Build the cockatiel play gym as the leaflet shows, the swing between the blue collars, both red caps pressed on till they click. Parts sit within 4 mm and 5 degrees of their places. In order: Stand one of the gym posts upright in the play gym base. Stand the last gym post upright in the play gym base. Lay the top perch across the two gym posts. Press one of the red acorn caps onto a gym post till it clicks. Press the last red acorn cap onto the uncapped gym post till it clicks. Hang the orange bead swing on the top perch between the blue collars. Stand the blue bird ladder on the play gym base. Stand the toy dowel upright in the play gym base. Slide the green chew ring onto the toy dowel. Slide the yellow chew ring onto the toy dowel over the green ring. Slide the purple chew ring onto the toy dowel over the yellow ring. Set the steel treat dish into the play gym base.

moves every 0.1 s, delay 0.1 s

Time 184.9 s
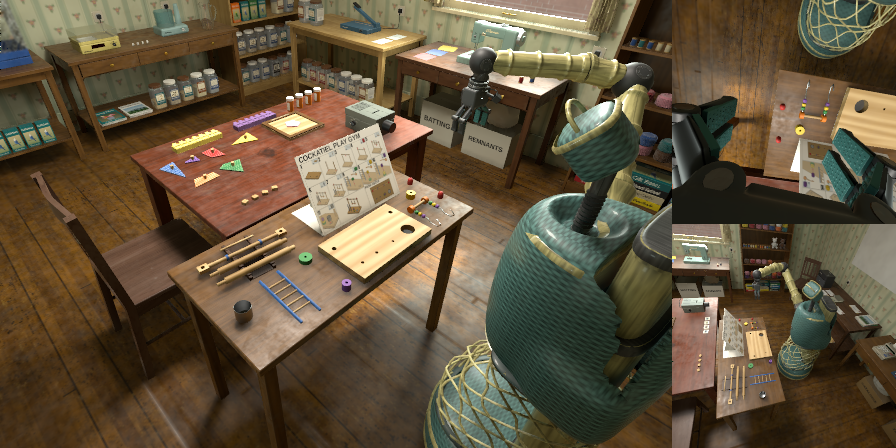C538 R617659597500600501421500439112e736613586

hold
R500499500
R500497500e500497500
R500493499e500493500
R499489499e500489500
R499486499e500486500
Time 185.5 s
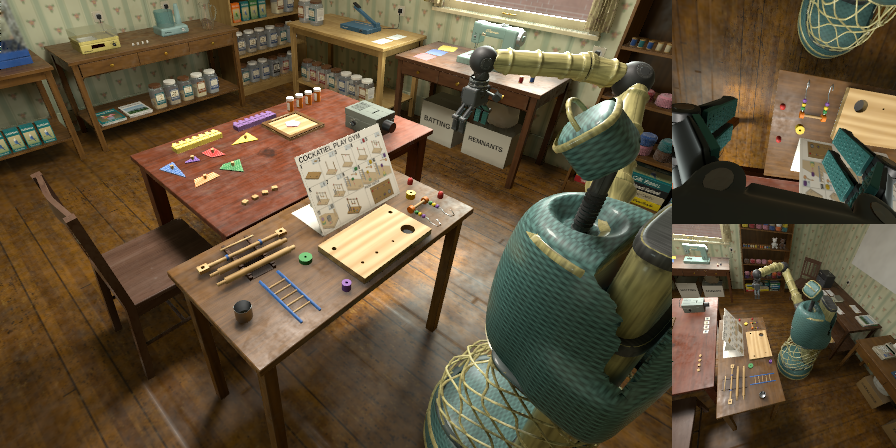C538 R617657597500600500421500439112e736612586

R500484500e500483500
R500481500e500481500
R500477499e500479500
R499474499e499477499
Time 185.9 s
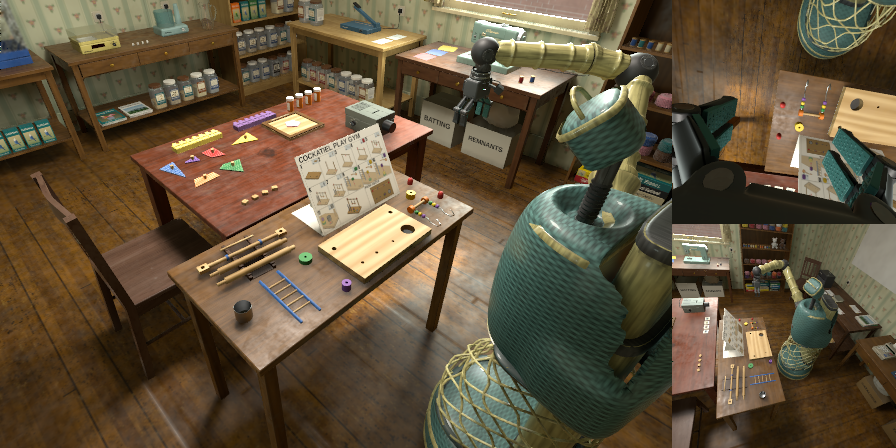C538 R617650597500600500421500439112e736605585

R499474499e499477499
R500477499e500478499
R500480500e500479500
R500479500e500479500
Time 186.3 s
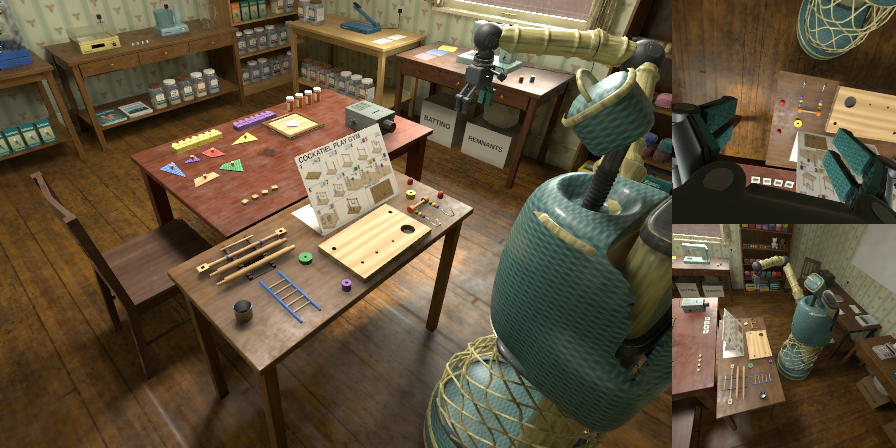C538 R617640597500600500421500439112e736595585

R499478500e500479500
R499480499e500479500
R500480499e500479500
R500479500e500479500
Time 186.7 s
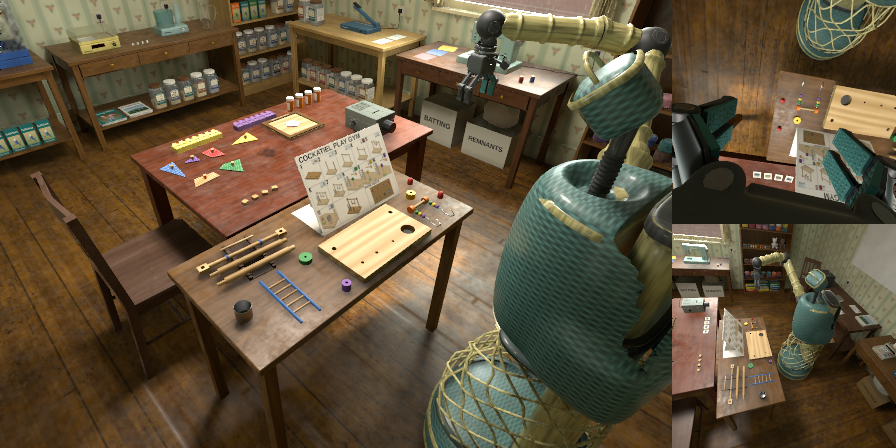C538 R617631597500600500421500439112e736586585

R500478500e500479500
R500478499e500479500
R499479499e500479500
R499480500e500479500
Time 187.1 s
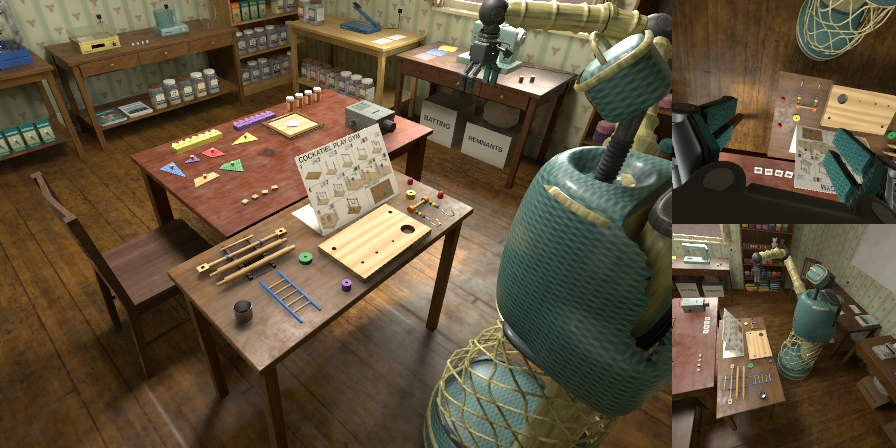C538 R617621597500600500421500439112e736577585

R500479500e500479500
R500479499e500479500
R500479499e500479500
R499478499e500479500
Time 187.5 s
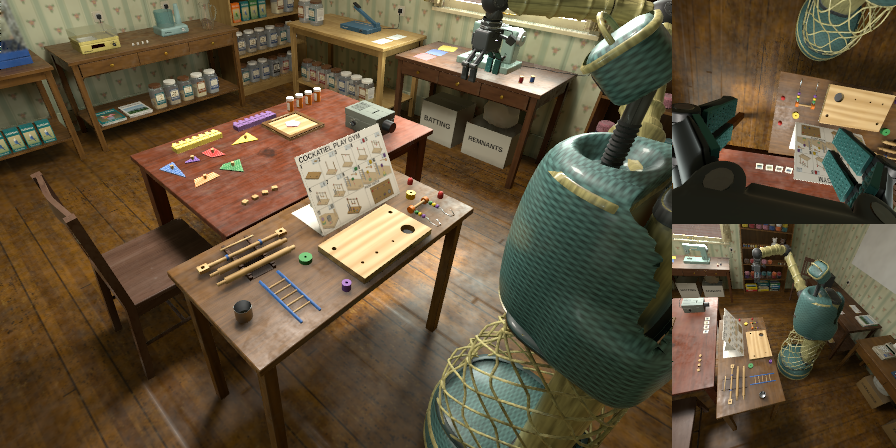C538 R617612597500600500421500439112e736567585

R499479500e500479500
R500480500e500479500
R500478500e500479500
R500478499e500479500
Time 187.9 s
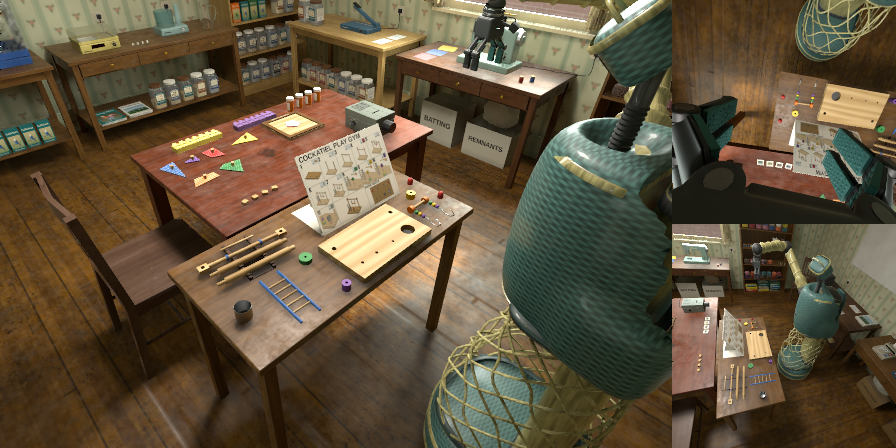C538 R617603597500600500421500439112e736558585

R499480499e500480500
R499481499e500481500
R500481500e500481500
R500480500e500480500
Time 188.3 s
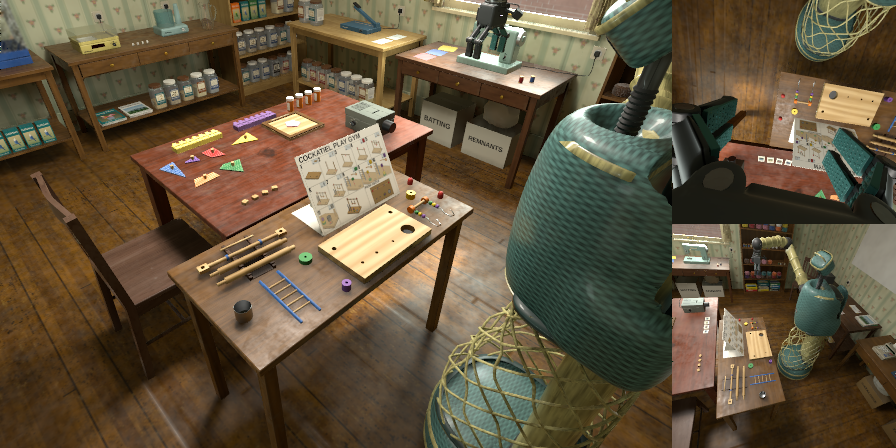C538 R617595597500600500421500439112e736550585

R500479499e500480500
R499480499e500480500
R499480500e500480500
R500481500e500480500
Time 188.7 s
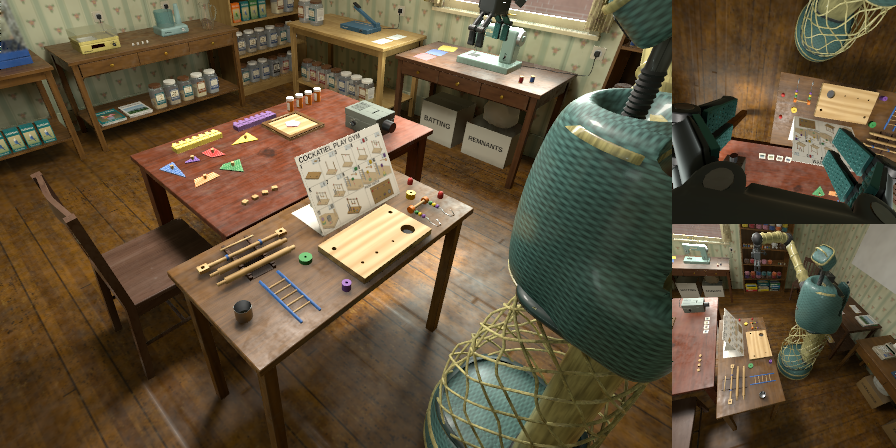C538 R617586597500600500421500439112e736541585

R500480499e500480500
R500479499e500479500
R499479499e500479500
R499479499e500479500
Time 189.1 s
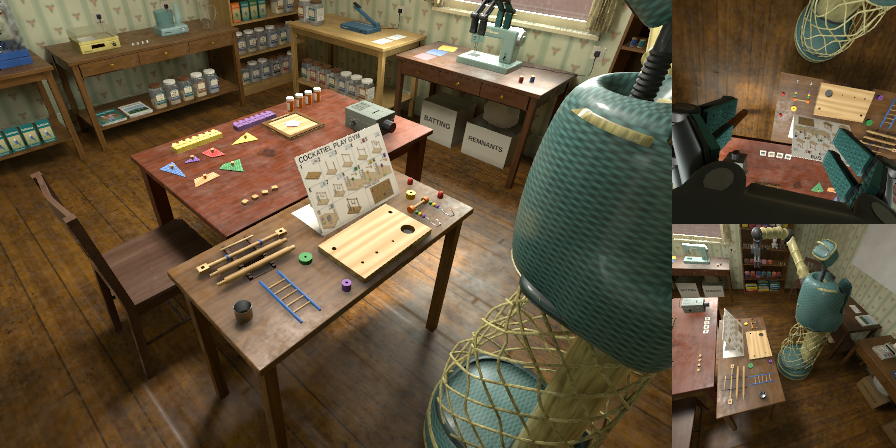C538 R617577597500600500421500439112e736532585

R500479500e500480500
R500480500e500480500
R500481499e500481501
R499483499e500481501
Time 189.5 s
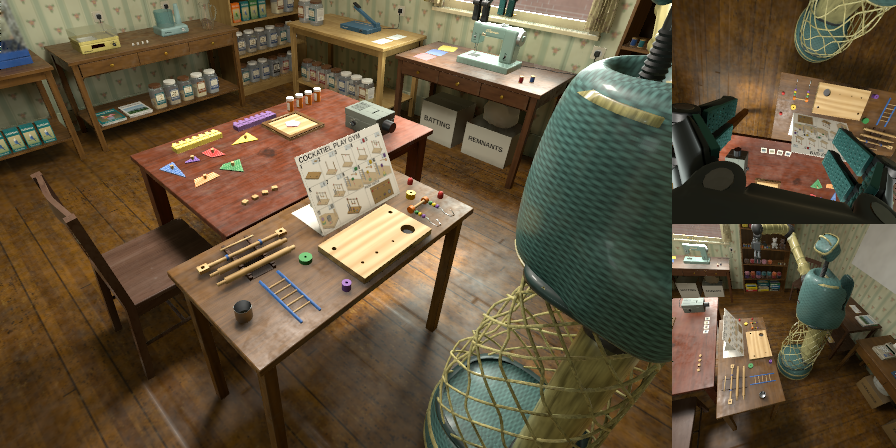C538 R617568597500600500421500439112e736523585

R499486500e500483502
R500490500e500488501
R500493499e500493500
Re500497500
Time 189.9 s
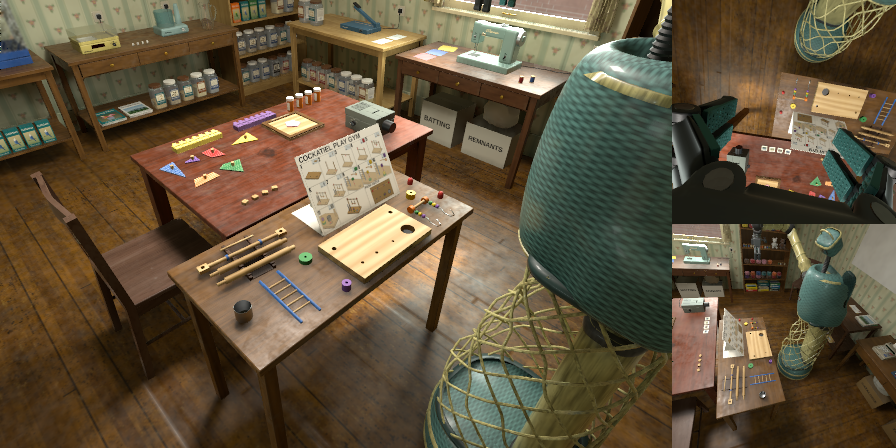C538 R617562597500600501421500439112e736516586

hold
R499499500
hold
hold
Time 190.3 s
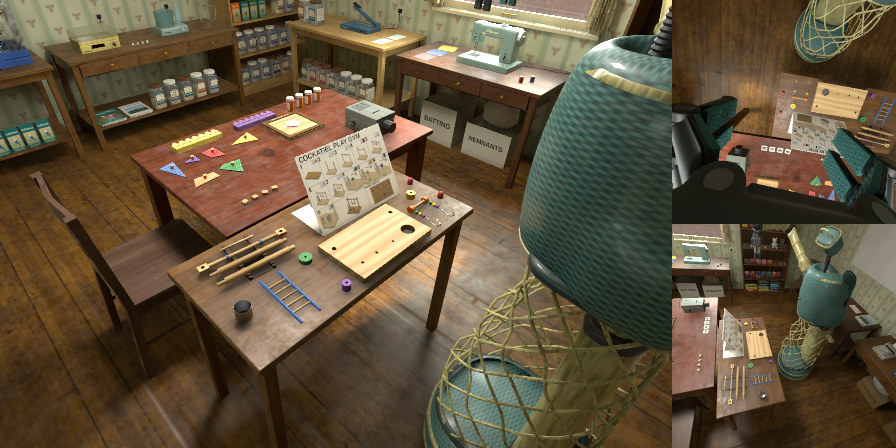C538 R617562597500600500421500439112e736515586

hold
B500500502
B500500507
B500500513
B500500519
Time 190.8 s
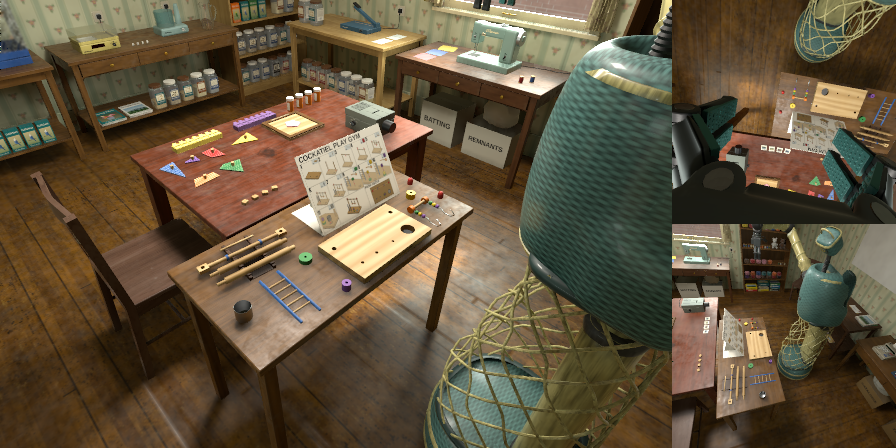C538 R616562596500600500421500438112e735515586

B500500526
B500500532
R498499499 B500500538
B500500544
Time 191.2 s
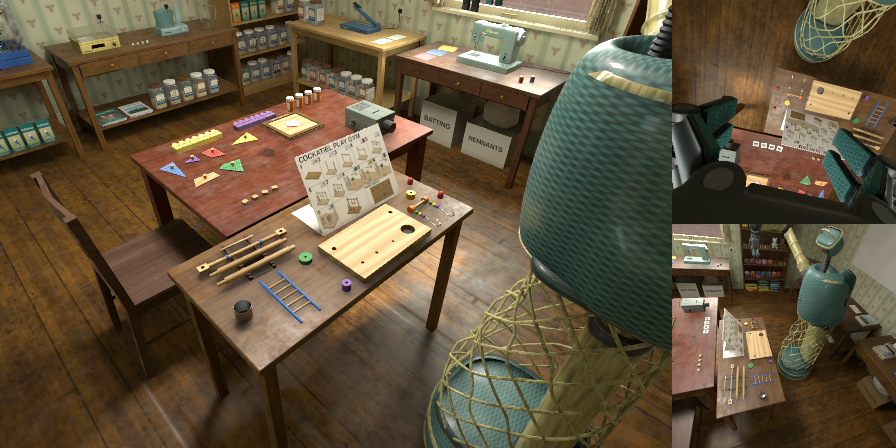C538 R605562593500600500426500433112e724515592

B500500549
B500500554
R499500499 B500500559
B500500564
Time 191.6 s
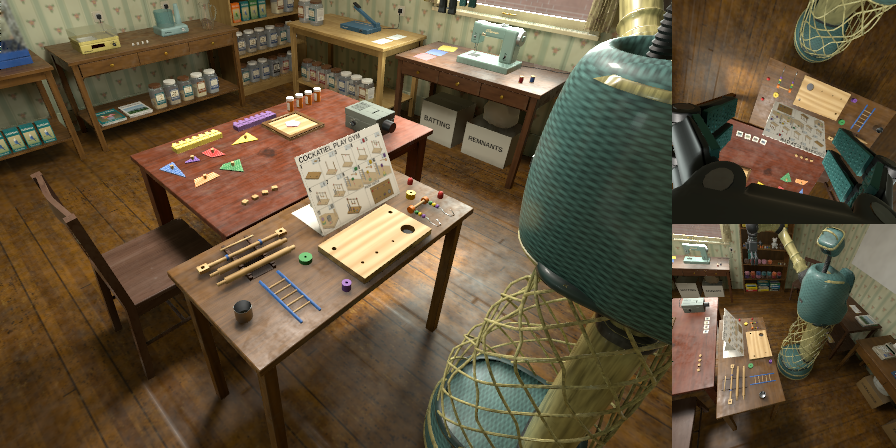C538 R584561584500600500437500423112e702515599

B500500567
B500500571
R500499498 B500500576
B500500579
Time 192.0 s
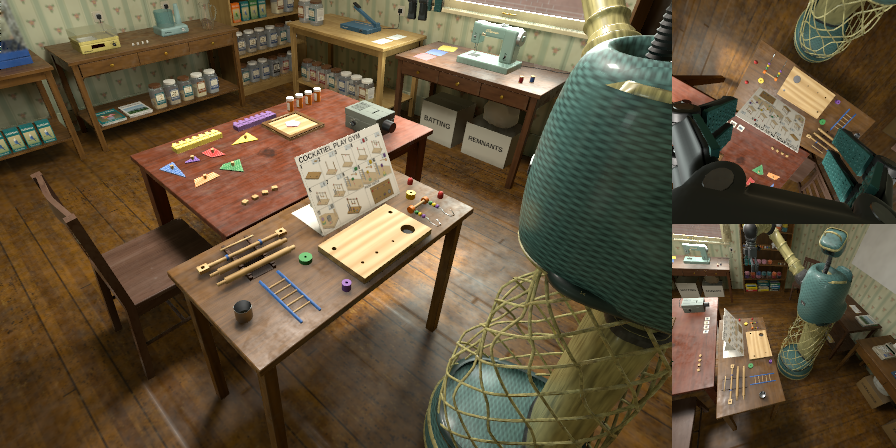C538 R557562566500600500453500412112e670515605

R499500498 B500500580
B500500582
B500500583
B500500585
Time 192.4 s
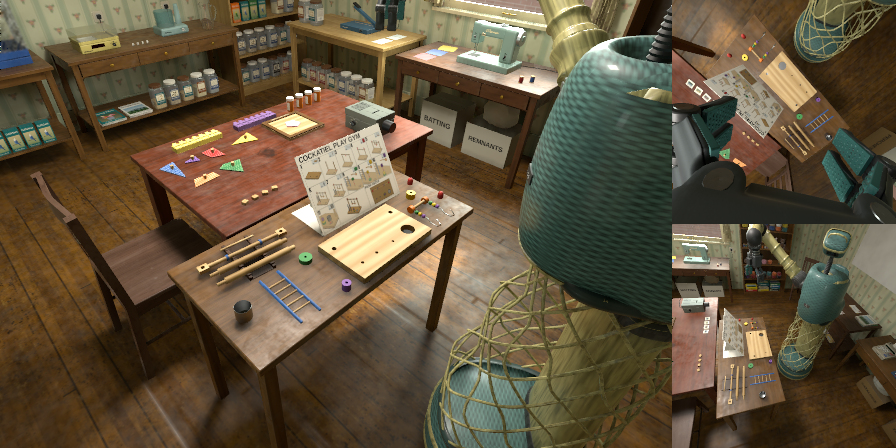C538 R530562537500600500476500403112e630515602

B500500586
B500500587
B500500585
B500500584
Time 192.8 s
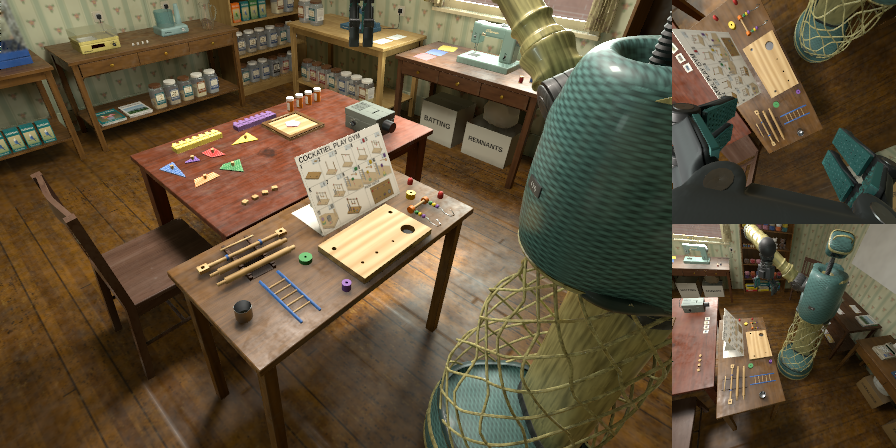C538 R510562501500600500502500400112e590515590

B500500584
B500500583
B500500579
B500500577
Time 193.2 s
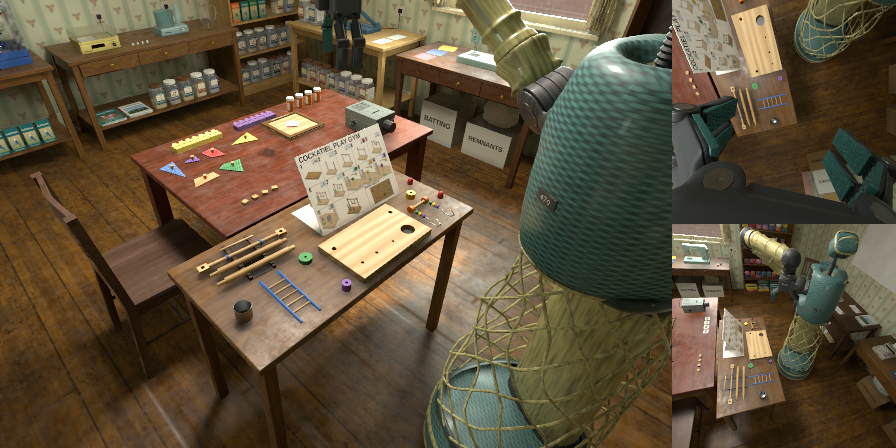C538 R501562462500600500527500404112e556515568

B500500574
B500500571
B500500566
B500500563
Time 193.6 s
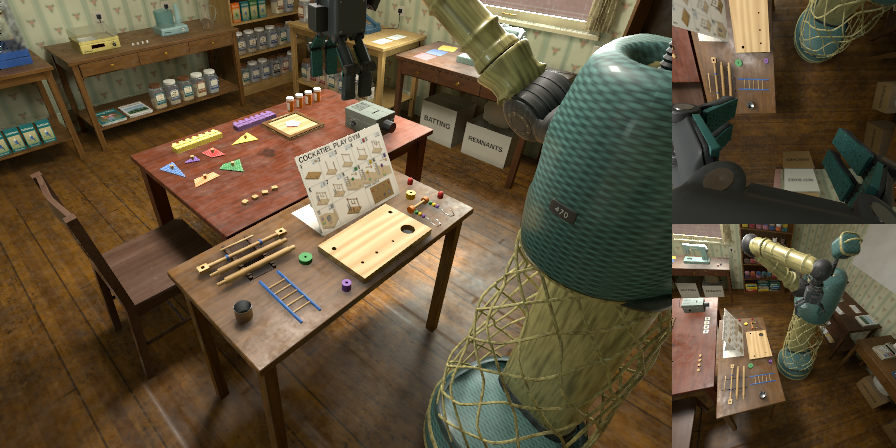C538 R500562427500600500547500412112e531515542

B500500557
R501499501 B500500553
B500500547
B500500542
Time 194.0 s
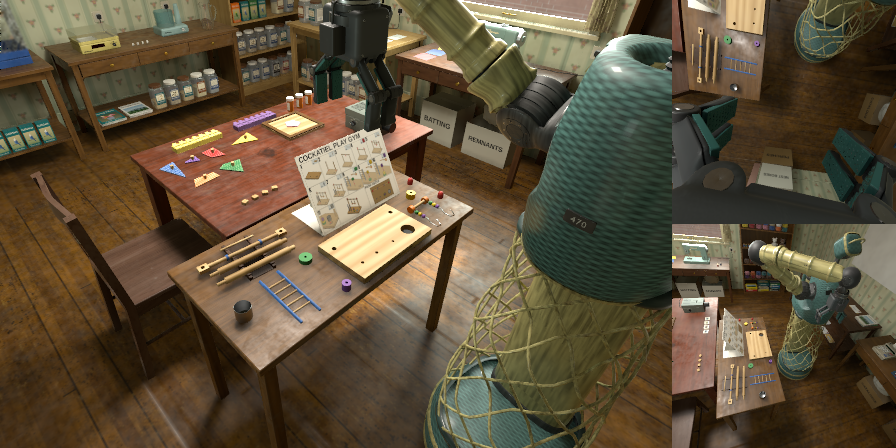C538 R506561399500600500562501422112e515515518

B500500536
B500500531
R500500501 B500500524
B500500518
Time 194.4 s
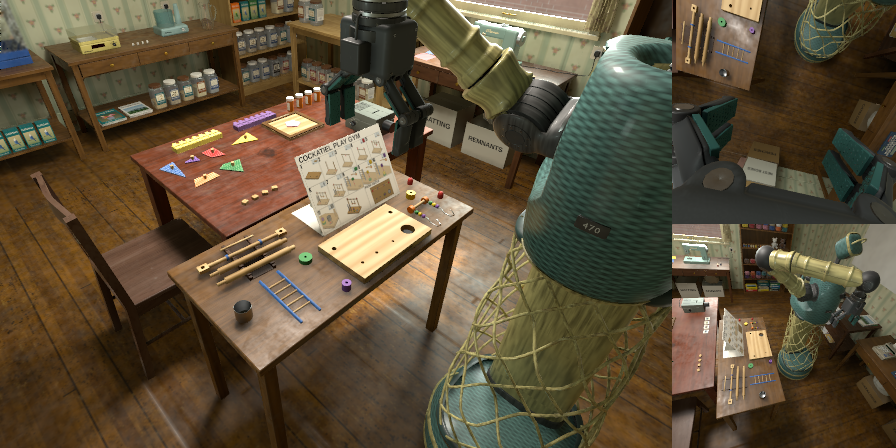C538 R512561382500600500571501429112e508515501

B500500512
hold
B504500501
R501499501 B511500500
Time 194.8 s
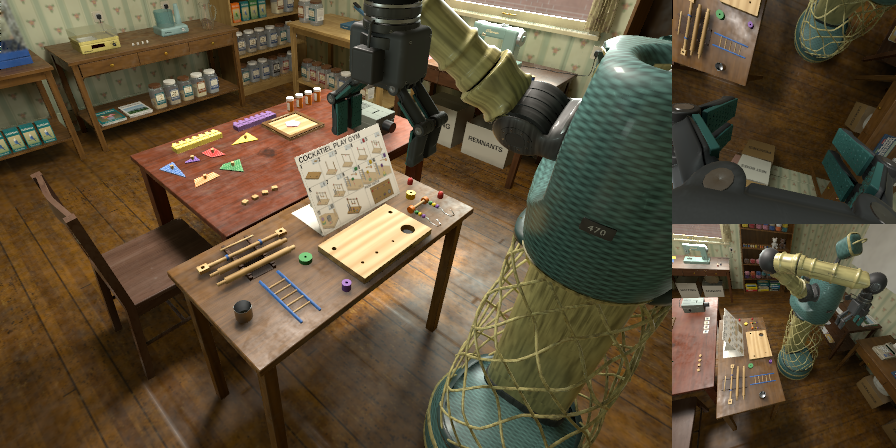C538 R514562377500600500573500432112e506515496

B520500499
B530500499
B538500500
B546500500
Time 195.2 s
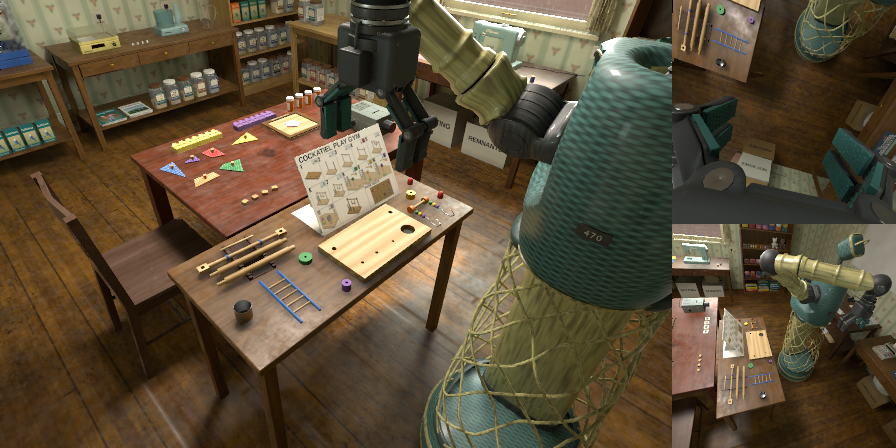C538 R509561371499600500573500432112e500515490

B553500500
B558500500
R499501498 B562500500
B565500500
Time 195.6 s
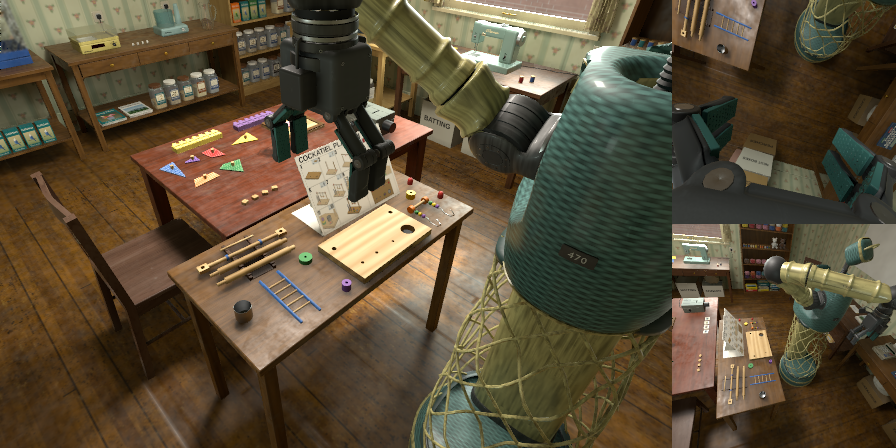C538 R494561355499600500573500432112e485515474

B567500500
B567500500
B565500500
B563500500
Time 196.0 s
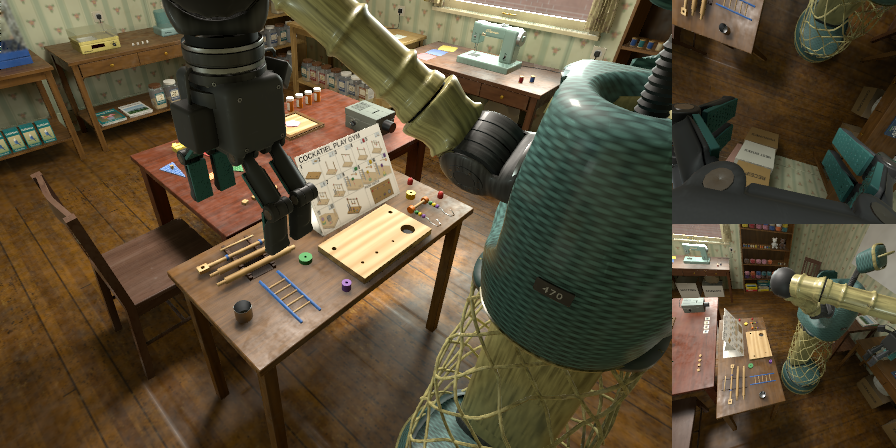C538 R474562334500600500573500432112e466515453

B559500500
B552500500
B546500500
B539500500
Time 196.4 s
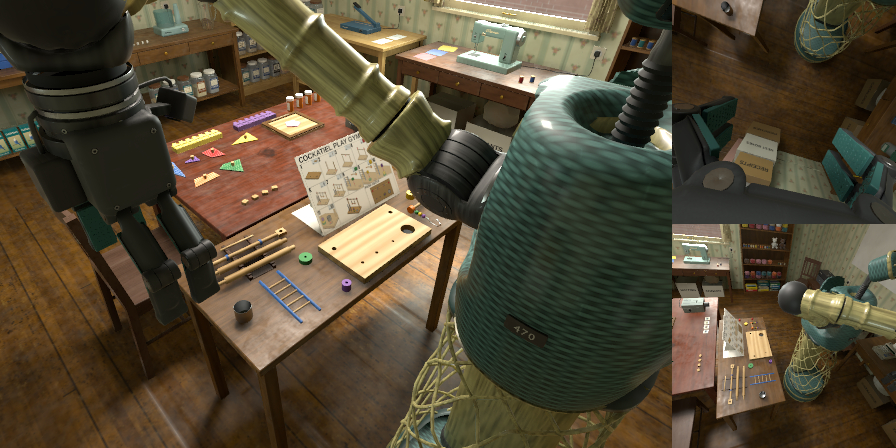C538 R456562315500600500573500432112e448515435

B530500500
B520500500
B511500500
B504500499
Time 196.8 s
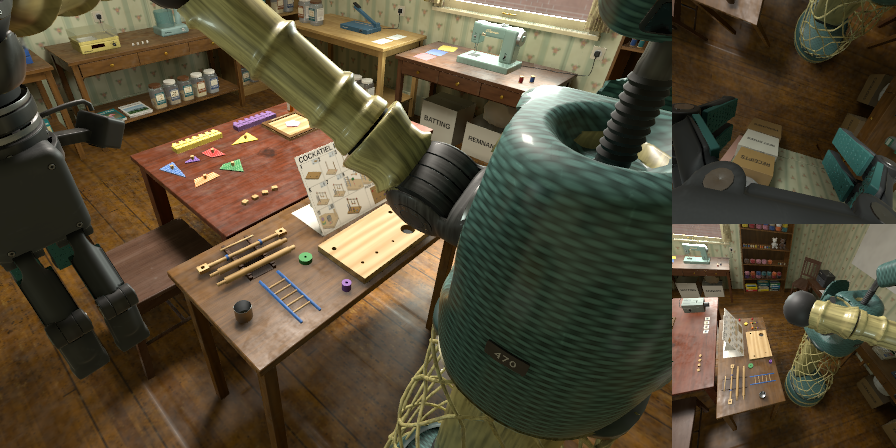C538 R447562305500600500573500432112e439515425

B500500494
B499500487
B499500480
B500500474
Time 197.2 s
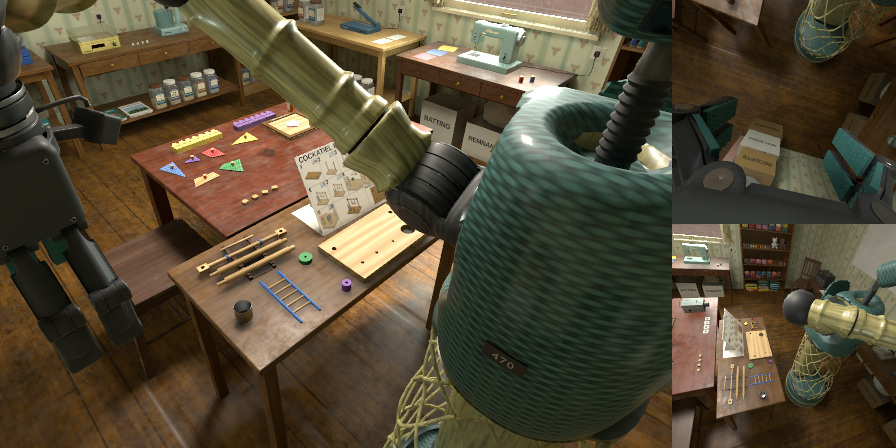C538 R446561307499600500572501431112e440515427

R500500501 B500500468
B499500461
R501499501 B499500455
B500500449
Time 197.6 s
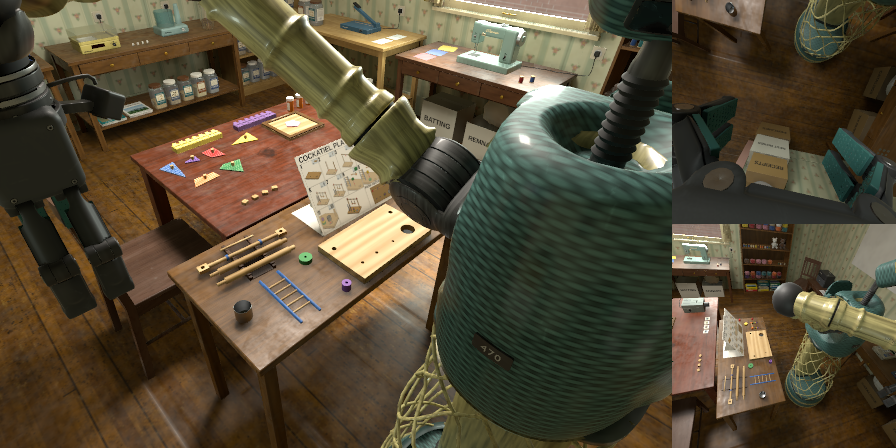C538 R440562322500600500565500424112e446515441

B500500445
R500500500 B500500440
B500500435
B500500430
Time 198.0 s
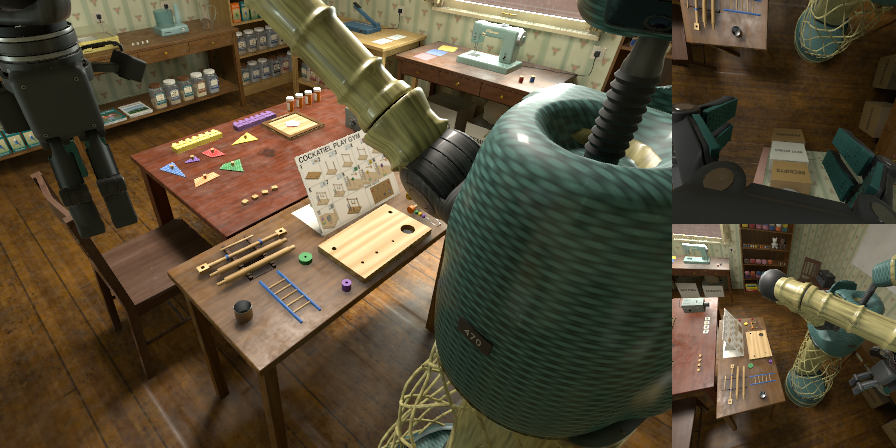C538 R434562347500600500552500415112e459515464

B500500427
R501500500 B500500423
R501500500 B500500421
B500500418
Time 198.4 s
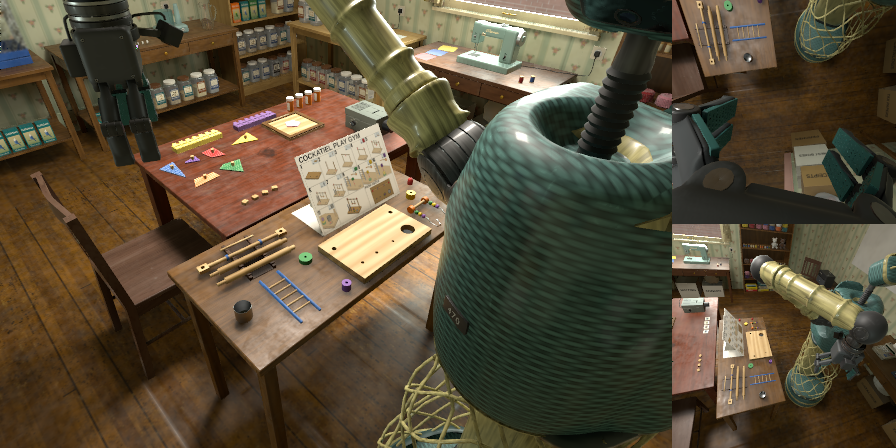C538 R433562383500600500532500405112e483516491

B500500416
R501499500 B500500416
B500500414
B500500414
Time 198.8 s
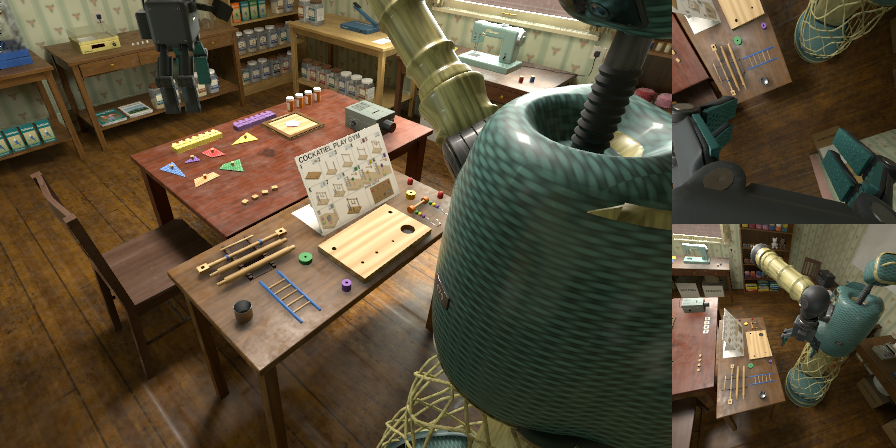C538 R441562422500600500508500400112e516516515

B500500415
B500500417
B500500417
B500500419
